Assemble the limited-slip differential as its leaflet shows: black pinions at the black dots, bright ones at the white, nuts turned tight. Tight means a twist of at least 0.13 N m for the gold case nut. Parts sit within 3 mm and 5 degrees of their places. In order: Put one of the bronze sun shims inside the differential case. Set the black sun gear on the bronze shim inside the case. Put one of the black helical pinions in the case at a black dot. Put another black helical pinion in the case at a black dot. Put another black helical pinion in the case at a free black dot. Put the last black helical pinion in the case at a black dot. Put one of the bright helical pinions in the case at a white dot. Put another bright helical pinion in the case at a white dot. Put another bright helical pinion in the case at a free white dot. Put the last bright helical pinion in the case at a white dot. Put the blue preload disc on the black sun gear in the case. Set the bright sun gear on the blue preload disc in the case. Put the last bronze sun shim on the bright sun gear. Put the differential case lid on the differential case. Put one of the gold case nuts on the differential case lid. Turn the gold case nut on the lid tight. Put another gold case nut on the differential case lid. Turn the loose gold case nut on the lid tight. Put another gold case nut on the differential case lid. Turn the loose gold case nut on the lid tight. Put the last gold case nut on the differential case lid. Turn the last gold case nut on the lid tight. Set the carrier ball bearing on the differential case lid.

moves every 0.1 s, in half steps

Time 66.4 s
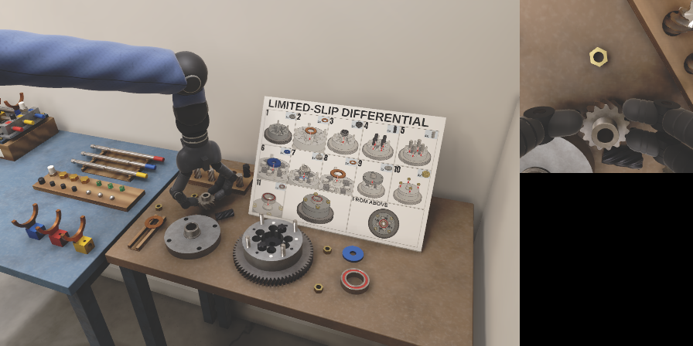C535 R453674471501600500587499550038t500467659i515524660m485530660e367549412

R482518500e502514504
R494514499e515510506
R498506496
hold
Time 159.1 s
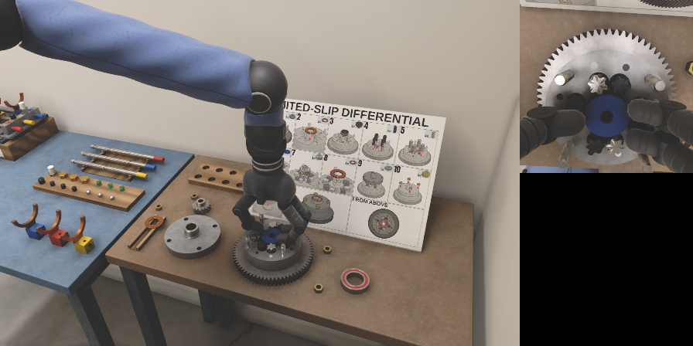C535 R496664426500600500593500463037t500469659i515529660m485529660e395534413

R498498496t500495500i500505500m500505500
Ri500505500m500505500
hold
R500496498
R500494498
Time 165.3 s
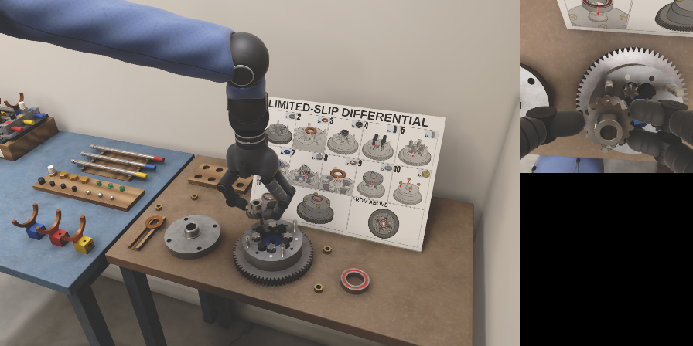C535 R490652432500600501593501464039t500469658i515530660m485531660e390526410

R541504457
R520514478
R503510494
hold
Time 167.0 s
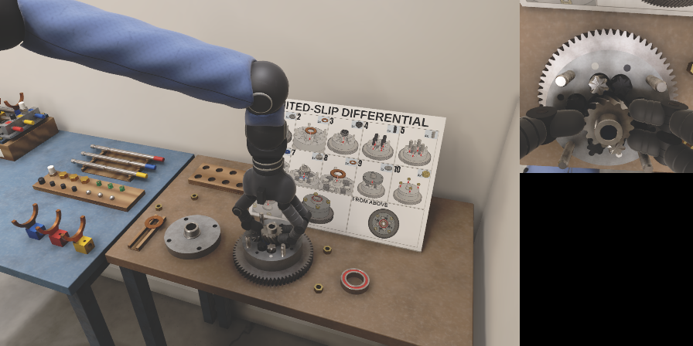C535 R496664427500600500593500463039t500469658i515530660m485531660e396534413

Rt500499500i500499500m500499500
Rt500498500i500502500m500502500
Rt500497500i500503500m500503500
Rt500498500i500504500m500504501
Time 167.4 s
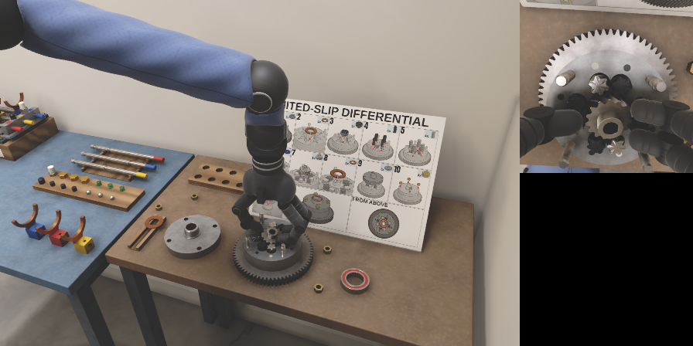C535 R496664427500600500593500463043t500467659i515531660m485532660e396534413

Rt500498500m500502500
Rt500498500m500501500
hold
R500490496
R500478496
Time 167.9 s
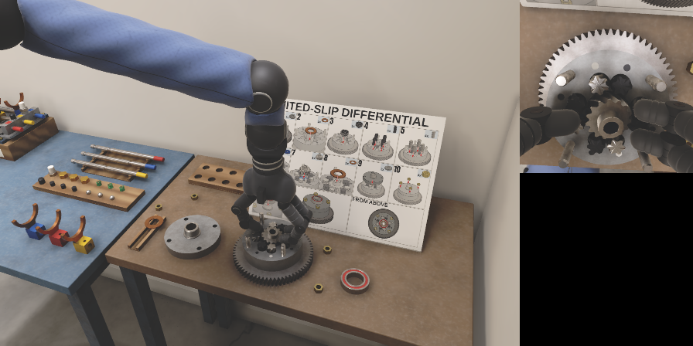C535 R496663427500600500593500463048t500464659i515534660m485534660e396534412

R488466501
R471456509
R440466521
R405490533e430492490
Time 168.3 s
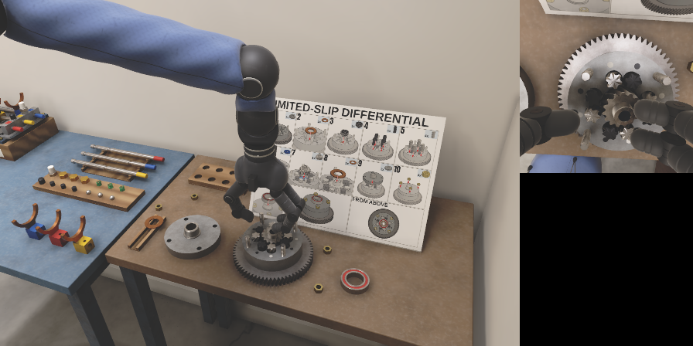C535 R493657428500600500593500463048t500464659i515534660m485534660e389529411

R390510538500508500500
R394516540500524500500
R411516532500546500500
R424514527500568502500
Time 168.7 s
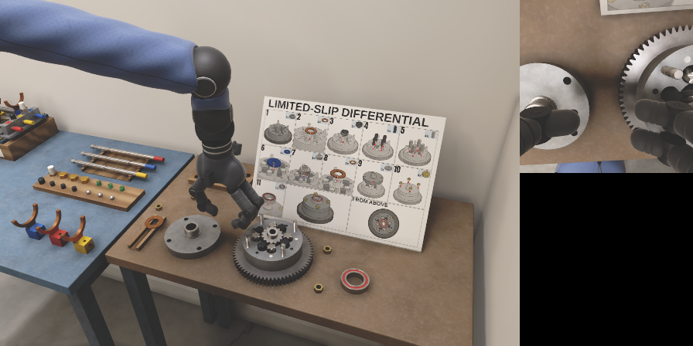C535 R471659436500600500588500452048t500464659i515534660m485534660e373528407

R434510522500582502500e478478486
R436508523500588500500e482474486
R434508524500590500500e480476486
R434508523502588500500e482478486
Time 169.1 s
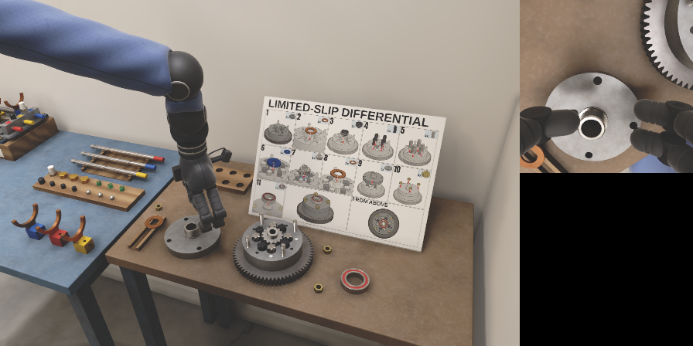C535 R457663442500600499546500411048t500464659i515534660m485534660e367523404

R434510521502588500500
R436510521500588500500
R434510523500590502500
R430512524500590502500e499474488
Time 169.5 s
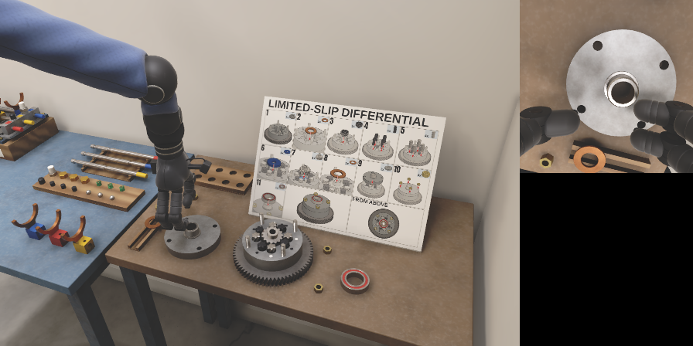C535 R442666448500600500476500403048t500464659i515534660m485534660e362518400

R424514527500588500500e504466485
R421514529500588500500e503472488
R428516524500590500500e505484493
R444518518500592500500e512490499
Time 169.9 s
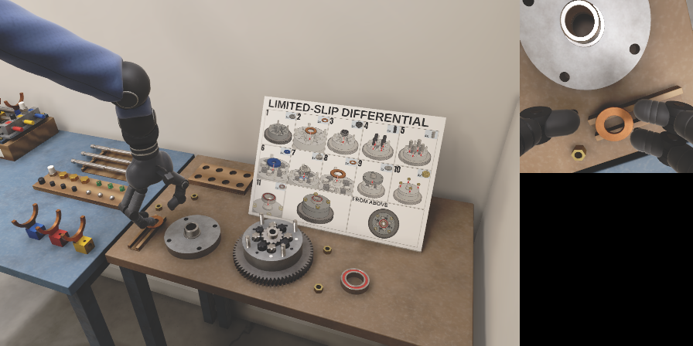C535 R427670453500600500422500437048t500464659i515534660m485534660e362511397

R465516512502582500500e502506504
R483510506502562500500e481528508
R494504499500534500500e479536510
R498500498500514502500
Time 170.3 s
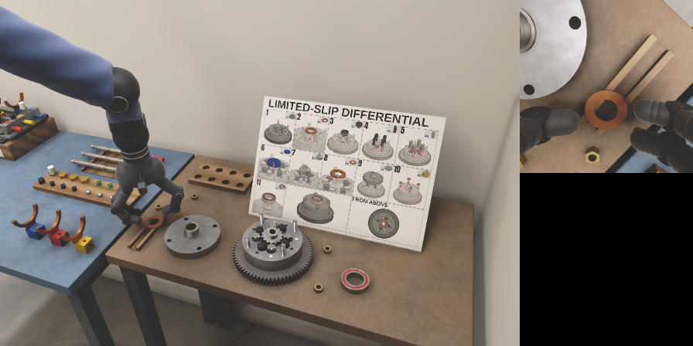C535 R422673455500600500402500478048t500464659i515534660m485534660e359514397

hold
hold
R500498496
R500506498e495524511
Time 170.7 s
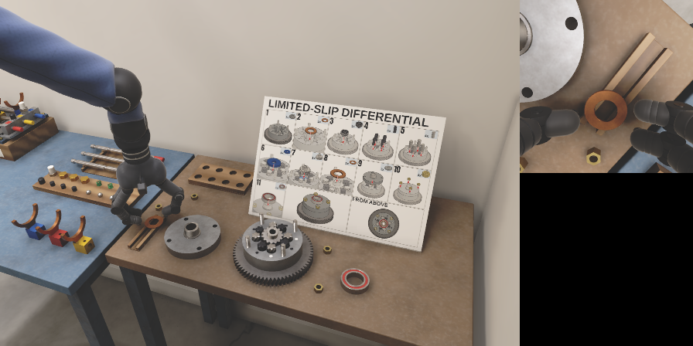C535 R422673455499600500402499479048t500464659i515534660m485534660e359514397

R502514498500500498500e487538513
R502516498e490540515
R502514496e489536513
R500506498e495526511
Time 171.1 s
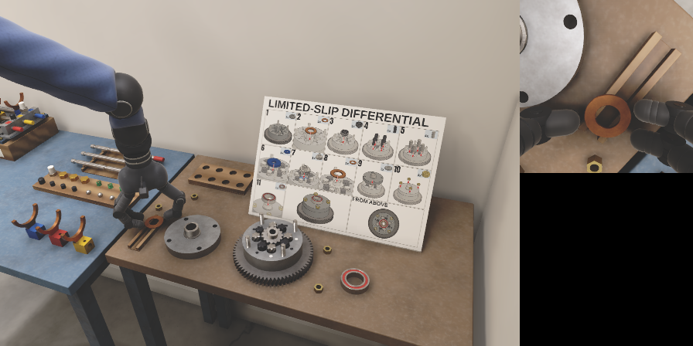C535 R423676455500600500402500479048t500464659i515534660m485534660e356520399

hold
hold
hold
Rt500505500i500495500m500496500
hold
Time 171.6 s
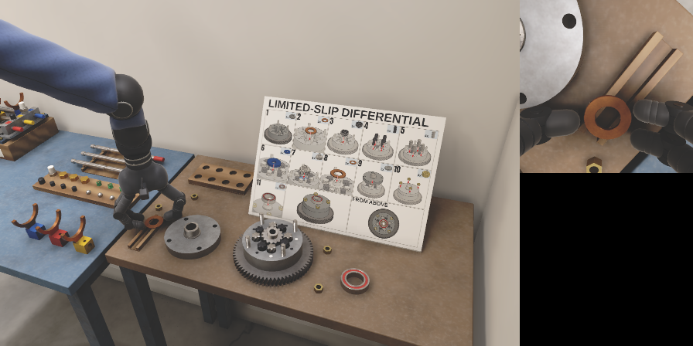C535 R423677455500600500402500479047t500465659i515533660m485534660e355521399

Rt500504500m500495500
Rt500506500i500495501m500495500
Rm500495500
Rt500499500i500495501m500495500
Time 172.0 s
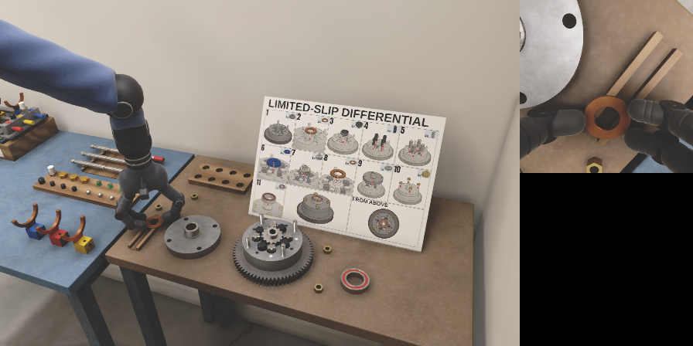C535 R423677455500600500402500479037t500469660i515529660m485528660e355521399

Rt500500499i500499500m500499500
Rt500503498i500498499m500498499
Rt500505498
Rt500505498i500498499m500498499
Ri500497499
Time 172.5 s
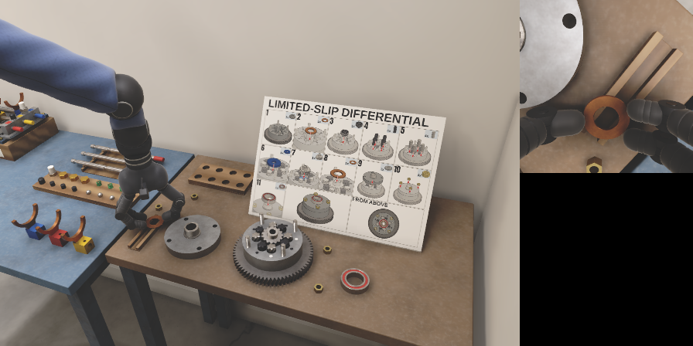C535 R423677455500600500402500479037t500469659i515528660m485527660e355521399

Rm500497499
R500492496t500504499i500498499m500498499
R500484496t500503499
R502468498502502500500i500497499
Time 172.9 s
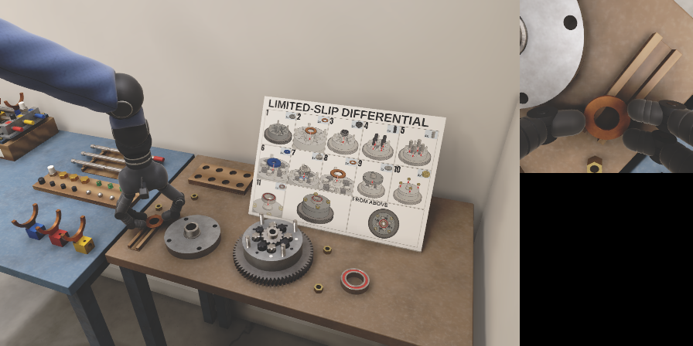C535 R423676455500600500402500479036t500469659i515528660m485527660e355520399

R506452495500506500500
R530450485500512500500
R571460470500518500500
R602474456500520500500
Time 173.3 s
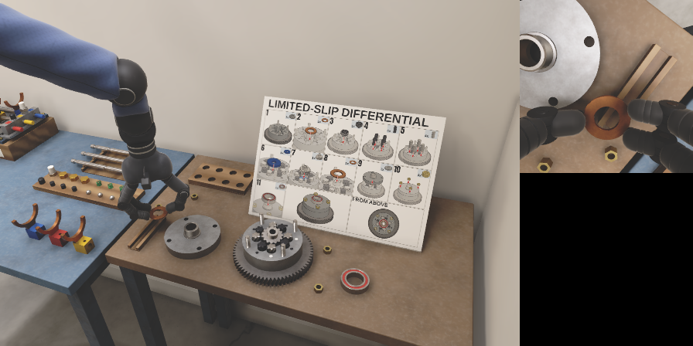C535 R427668453500600500401500485036t500469659i515528660m485527660e359514397

R615478453500522500500
R617478451500524500500
R617474451500526500500e592482514
R615476451500526500500t500503499
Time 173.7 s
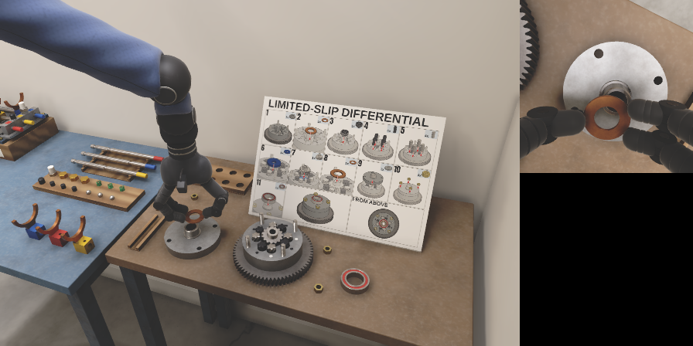C535 R455663443500600500400500504036t500469659i515528660m485527660e375510400

R615476451500526500500
R617476453500528498500
R615476453500528498500
R608478456500524498500
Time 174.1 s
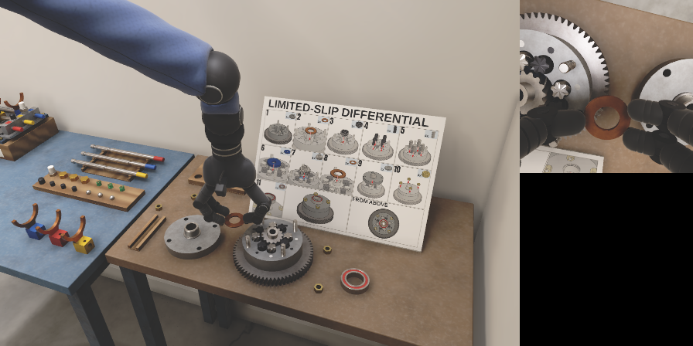C535 R476659434500600501402500521036t500469659i515528660m485527660e394507401

R596480459500520500500
R571484468500516500500t500504498m500498499e570496498
R548486477500512498500
R525490487500506498500
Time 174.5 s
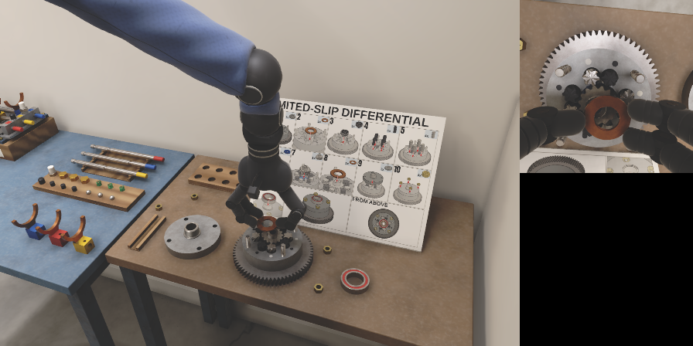C535 R495656427499600501406499535036t500469659i515528660m485527660e407505400

R509494493
hold
hold
R500508498
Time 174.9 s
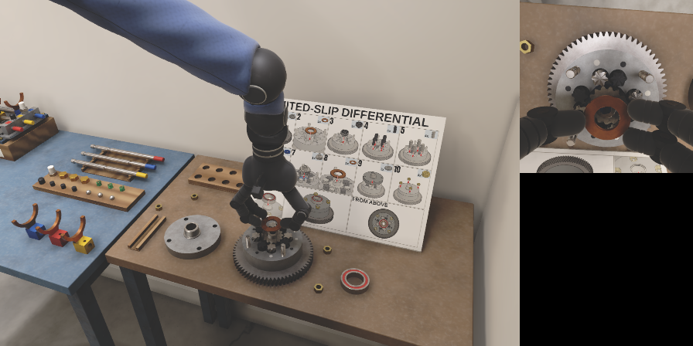C535 R497656426500600500407500536036t500469659i515528660m485527660e408505400

R502518498
R502522498
R500518500
R498514498
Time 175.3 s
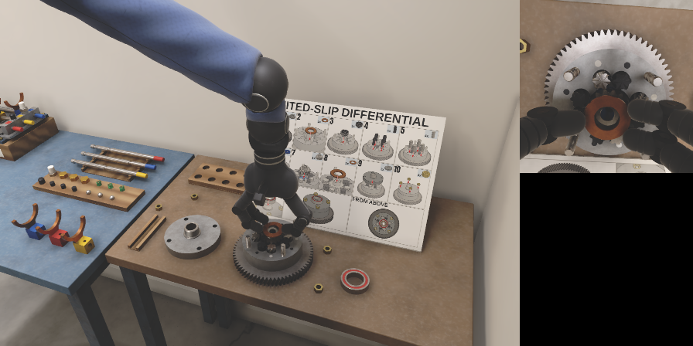C535 R497661426500600500407500536036t500469659i515528660m485527660e410508402

R498512496
R498512496
R498514498
R500508498
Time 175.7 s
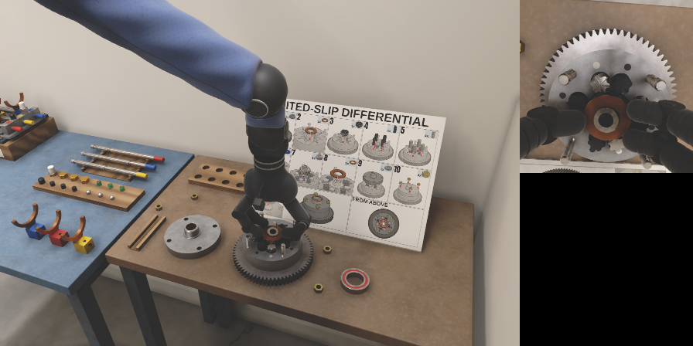C535 R497663426500600501407500536035t500469659i515528659m485526658e410510403

hold
hold
R500494498
R500482498
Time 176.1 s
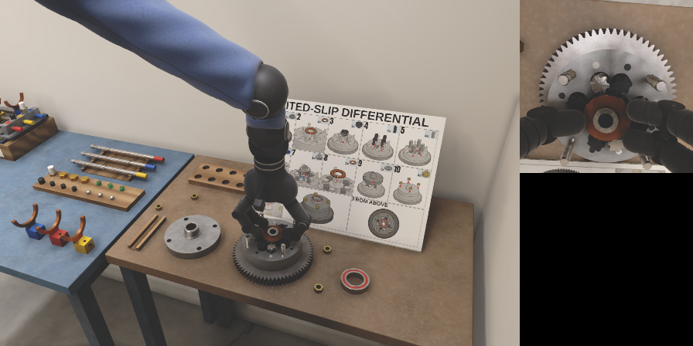C535 R497663426500600501407499536035t500469659i515527659m485526658e410509403

R500472498
R498466498
R498476496
R498488498
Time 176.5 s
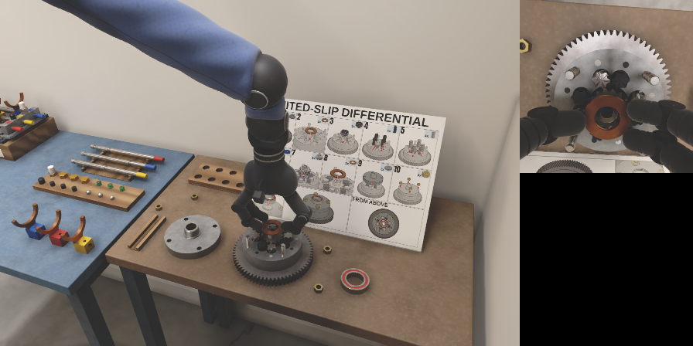C535 R497658426500600500407500536035t500470659i515528660m485527660e409507401

hold
hold
R500506498
R500512498
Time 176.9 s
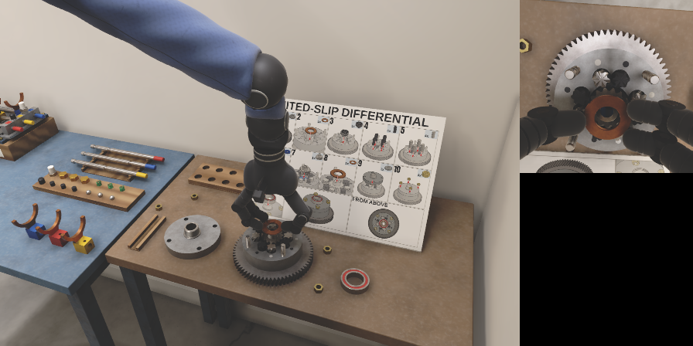C535 R497659426500600500407500536035t500470659i515528660m485527660e409507401

R500516498
R498516498
R498516498
R500514498
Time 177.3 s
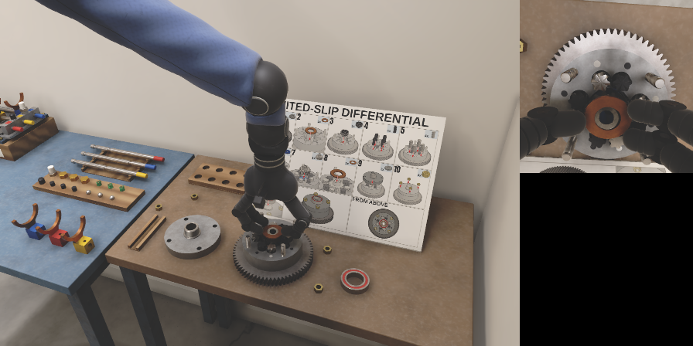C535 R497662426500600500407500536035t500470658i515528659m485527660e410509403

R500514500
hold
hold
hold
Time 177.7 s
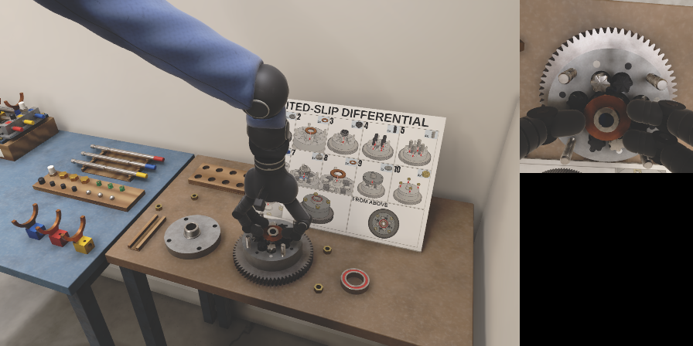C535 R497663426500600501407499536035t500469659i515528659m485526658e411510403

R500492498
R500482498
R498472498
R498466498
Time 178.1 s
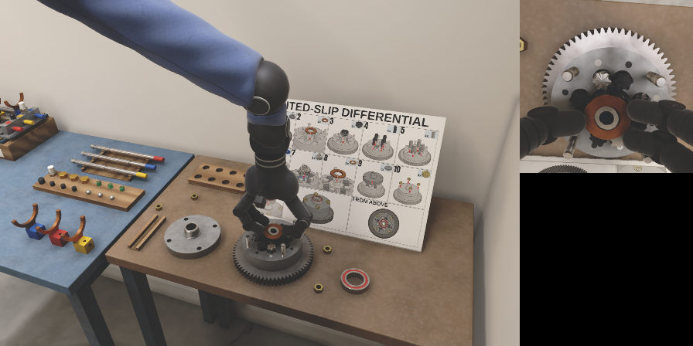C535 R498661426500600501407500536035t500470659i515528660m485527660e410508402

R498474496
hold
hold
hold
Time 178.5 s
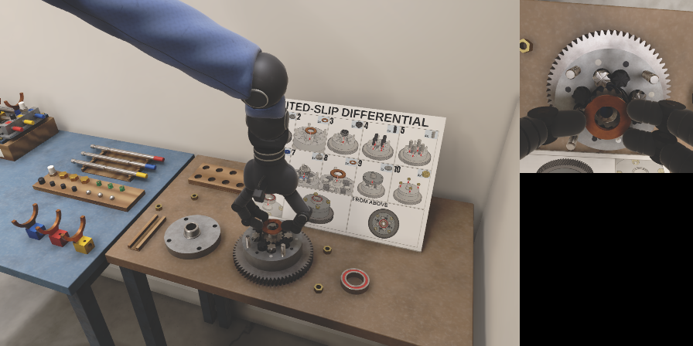C535 R497658426500600500407500536035t500470659i515528660m485527660e409507401

R498506498
R498514498
R498518498
R500516498e517516508
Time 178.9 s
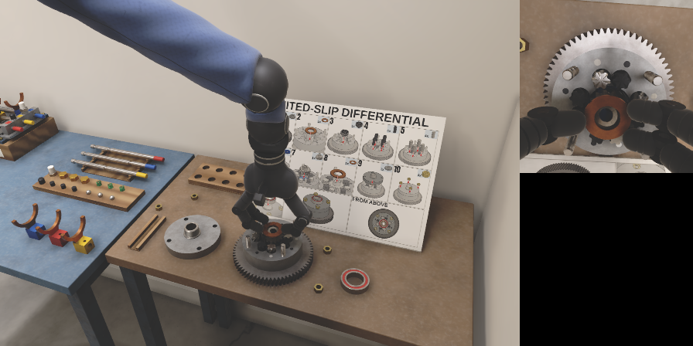C535 R497660426500600500407500536035t500470659i515528660m485527660e409509402

R500516498
R498514498
R498510498
Ri500496499m500499502
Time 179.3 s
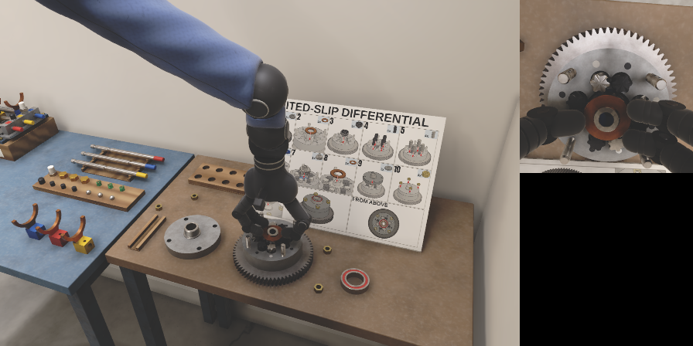C535 R497663426500600501407500536035t500469659i515528659m485526658e411510403

hold
hold
R502494498
R502482498
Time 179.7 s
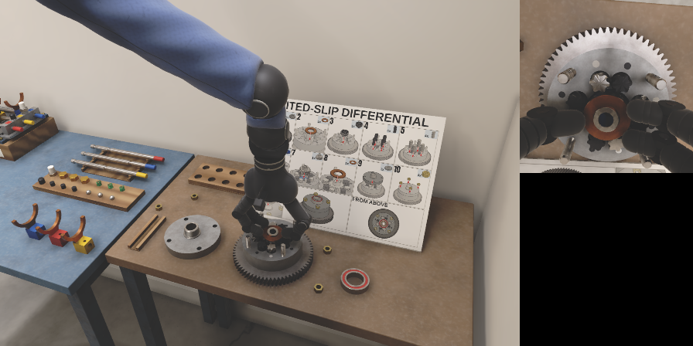C535 R497663426500600501407499536035t500469659i515527659m485526659e411509403

R500474498
R498468498498500498500
R496476496
hold
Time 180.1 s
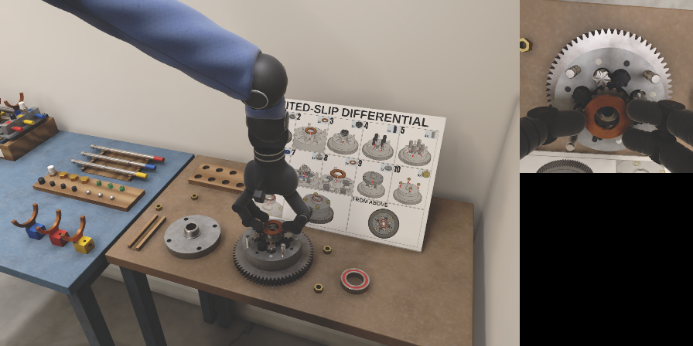C535 R497658426500600500407500536035t500469659i515528660m485526660e409507401

R500496498
hold
hold
hold
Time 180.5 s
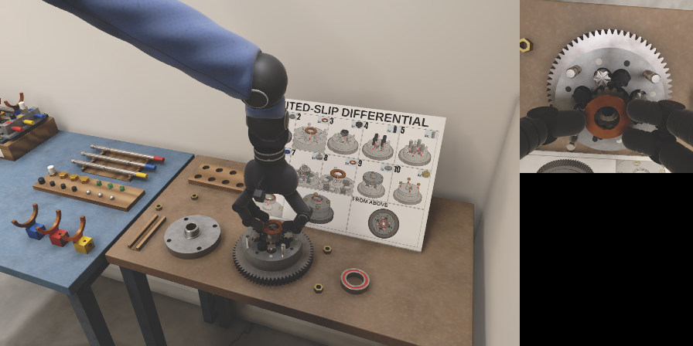C535 R498658426500600500407500536035t500469659i515528660m485526660e409507401

R496494498
hold
hold
hold
R497500494
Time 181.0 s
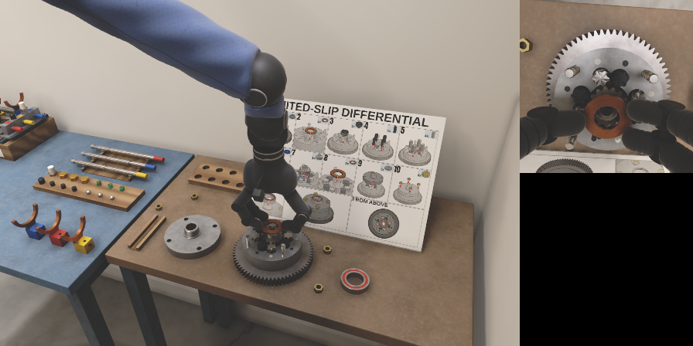C535 R497658426500600500407500536035t500469659i515528660m485526660e409507401

R497506490
R497508492
R498508496
R498510498
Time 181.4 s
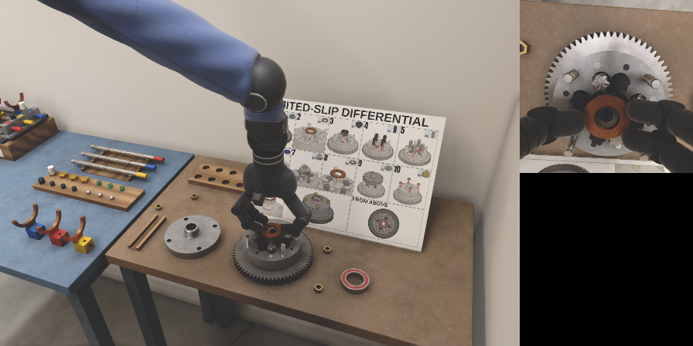C535 R497660426500600500407500536035t500469659i515528660m485526660e409508402

R498510498
R500510498
R500508496
hold
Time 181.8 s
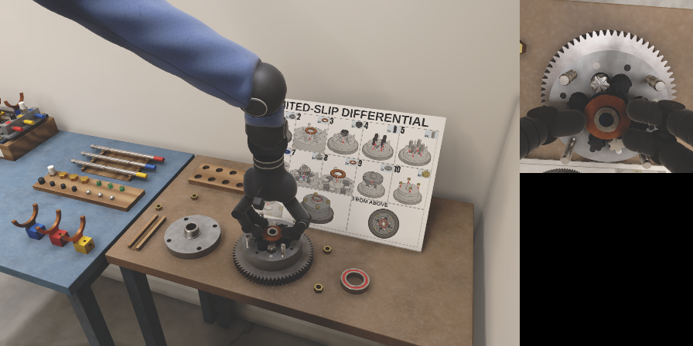C535 R497662426500600500407500536035t500469659i515528660m485526660e409509403

hold
R499500494
R501498492
R501498492
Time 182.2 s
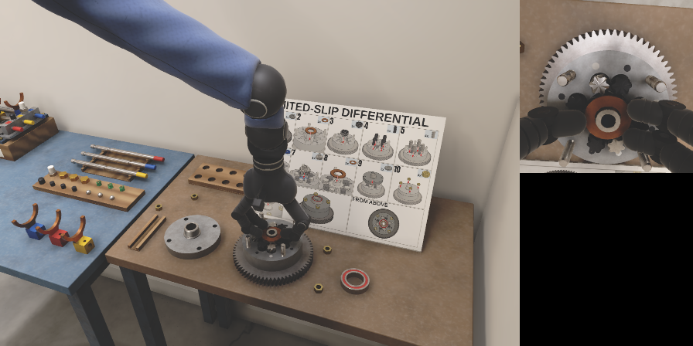C535 R497663426500600500407500536035t500470658i515528660m485527661e409510403

hold
hold
R500498496
R500498498
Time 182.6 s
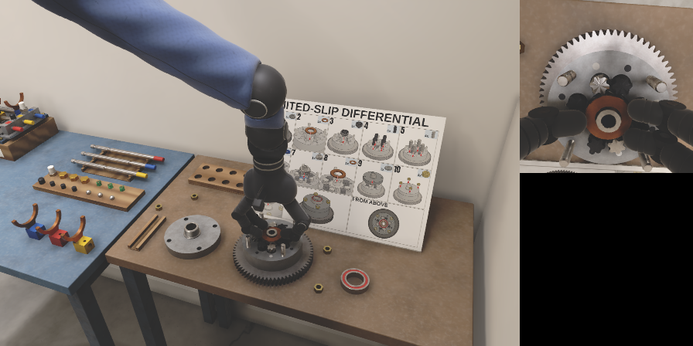C535 R497663426500600500407500536035t500470658i515528660m485527661e409510403

R500498500
R500498500
R500498500
hold
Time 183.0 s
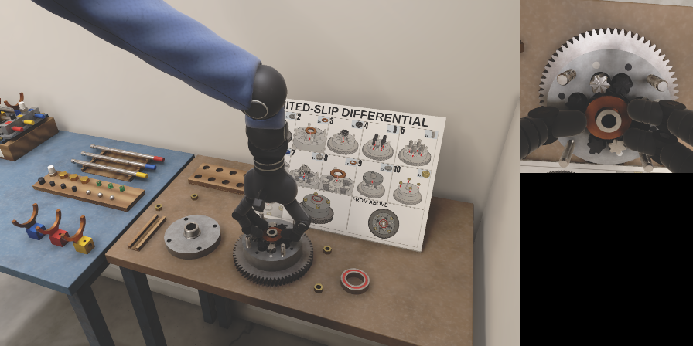C535 R497664426500600500407500536035t500470658i515528660m485527661e410510403

hold
R498496498t500502500i500497499
Rt500501500i500499500m500499500
Rt500499500i500501500m500501500
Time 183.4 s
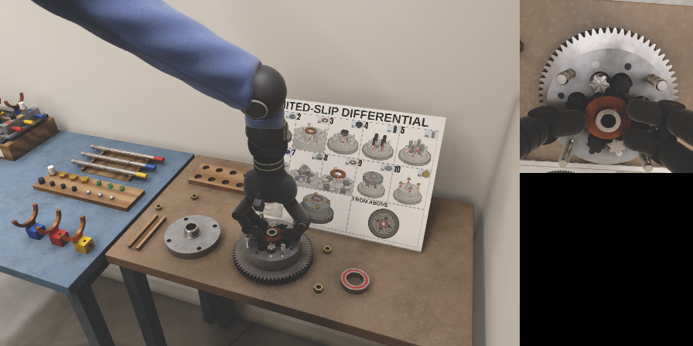C535 R497664426500600500407500536035t500470659i515528660m485527661e409510403

Rt500498499i500503500m500503500
Rt500496500i500504500m500504500
Rt500495500i500505500m500505500
Ri500504500m500506500
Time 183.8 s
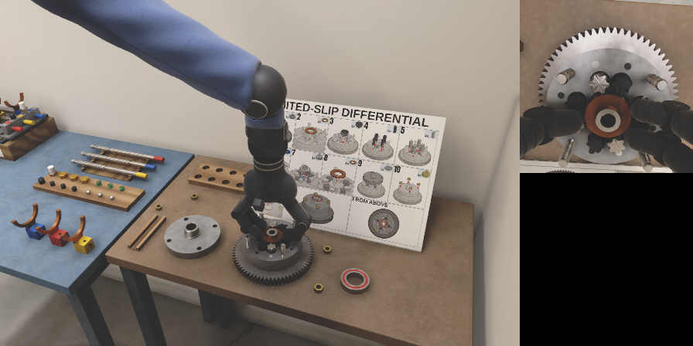C535 R497664426500600500407500536043t500466659i515532660m485531661e409510403

hold
hold
R500488498m500502499
R500476498
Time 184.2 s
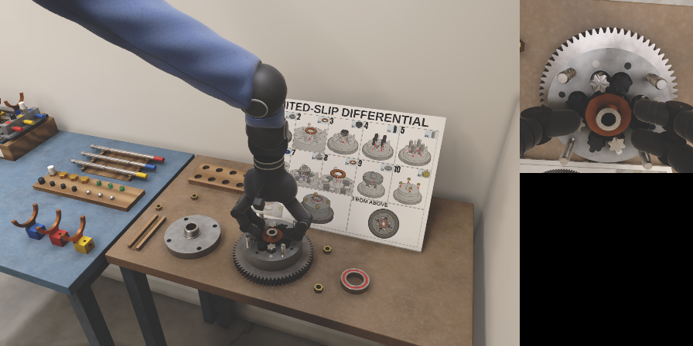C535 R497663426500600500407500536048t500464659i515534660m485535660e409510403

R498458496
R498446496m500499500
R498448498m500499500
R498460498
